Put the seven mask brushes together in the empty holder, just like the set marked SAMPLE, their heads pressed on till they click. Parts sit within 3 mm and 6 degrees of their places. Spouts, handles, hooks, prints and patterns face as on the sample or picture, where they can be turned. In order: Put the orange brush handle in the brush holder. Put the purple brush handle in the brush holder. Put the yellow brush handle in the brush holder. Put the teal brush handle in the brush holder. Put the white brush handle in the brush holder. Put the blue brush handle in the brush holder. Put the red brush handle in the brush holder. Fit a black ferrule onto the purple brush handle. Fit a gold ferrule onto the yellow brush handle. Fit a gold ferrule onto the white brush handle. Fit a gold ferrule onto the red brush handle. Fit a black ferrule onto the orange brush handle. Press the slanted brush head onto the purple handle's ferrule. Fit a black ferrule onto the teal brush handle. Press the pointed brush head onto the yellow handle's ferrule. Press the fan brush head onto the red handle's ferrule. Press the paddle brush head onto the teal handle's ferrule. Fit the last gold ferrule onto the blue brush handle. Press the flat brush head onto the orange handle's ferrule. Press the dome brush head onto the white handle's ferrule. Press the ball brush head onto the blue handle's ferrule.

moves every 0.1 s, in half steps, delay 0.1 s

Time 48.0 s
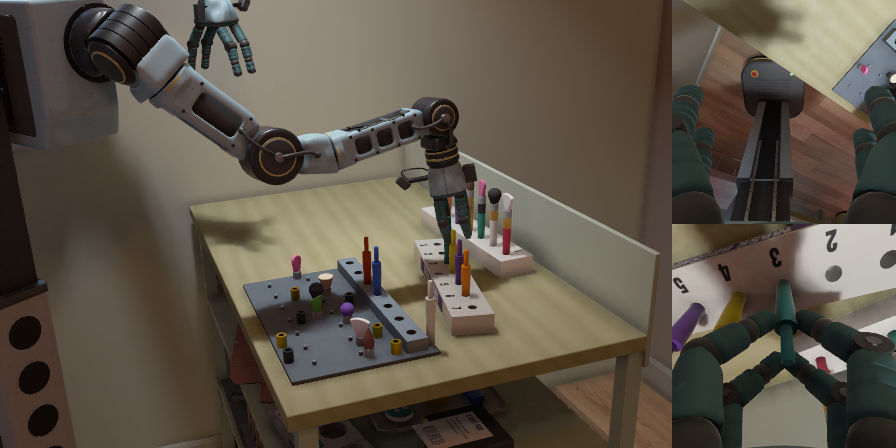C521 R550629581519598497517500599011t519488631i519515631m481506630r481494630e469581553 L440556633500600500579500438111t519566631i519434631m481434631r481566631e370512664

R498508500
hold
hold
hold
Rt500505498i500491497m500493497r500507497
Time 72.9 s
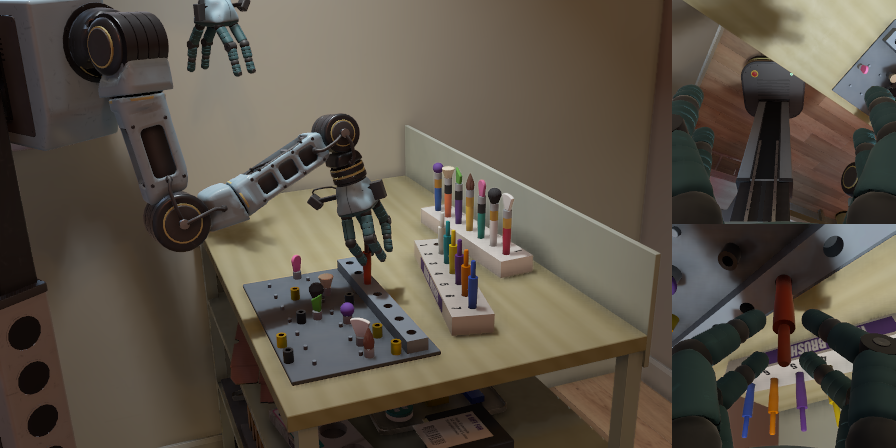C521 R511630565528596490533500594025t519480631i519520631m481520631r481480631e432601535 L440556633500600500579500438111t519566631i519434631m481434631r481566631e371512664

Rt500505500i500494500
Rt500505500i500494500m500496501r500504501
Rt500505500i500494500m500496501r500504501
Rt500500499i500499499m500496500r500505500
Rt500500499m500494500r500506500
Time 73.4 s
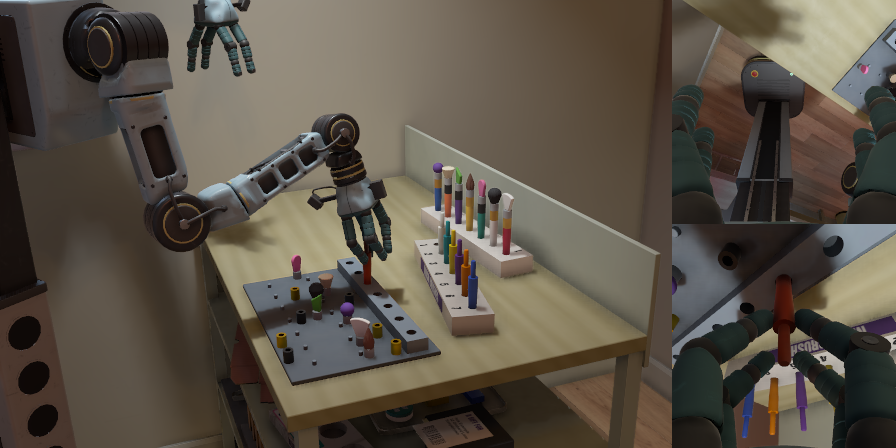C521 R511630565528596490533500594013t519486632i519515632m481514631r481485632e432601535 L440556633500600500579500438111t519566631i519434631m481434631r481566631e371512664

Rm500494500r500506500
Rr500506500
Rm500494500r500506500
Rt500502500i500497500m500497499r500503499
Rt500505498i500492497m500493496r500506496
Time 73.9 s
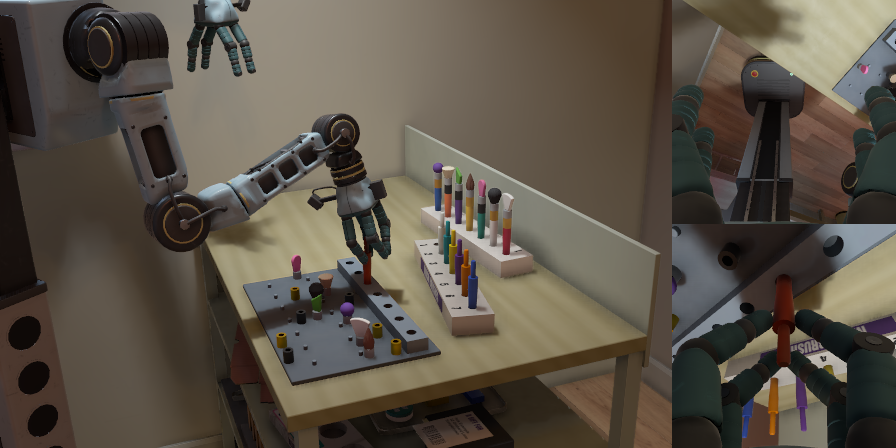C521 R511630565528596490533500594014t519485631i519515631m481508632r481493632e432601535 L440556633500600500579500438111t519566631i519434631m481434631r481566631e371512664

Rt500508497i500488495m500490494r500510494
hold
R496496500i500488496m500490496
R496478500
R500458504i500489496
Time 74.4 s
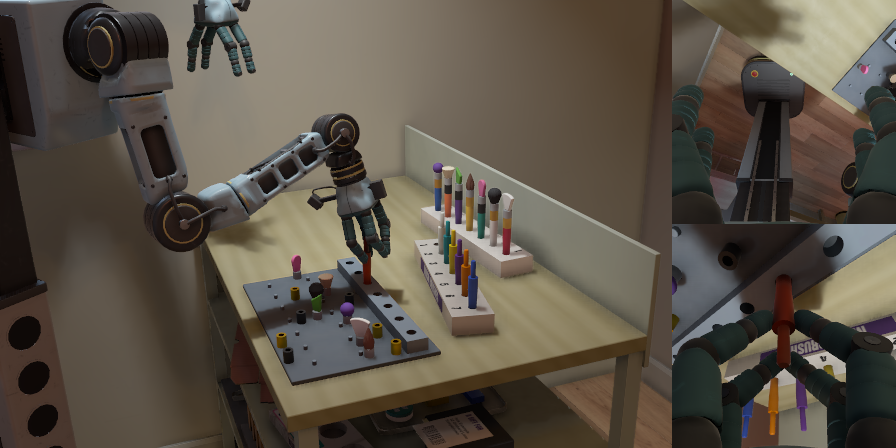C521 R511630565528596490533500594011t519486631i519514631m481506630r481494630e432601535 L440556633500600500579500438111t519566631i519434631m481434631r481566631e371512664

R516444520500496500500
R537444542500490500500
R560456568500486500500
R576470586500482500500
R585480595500480500500
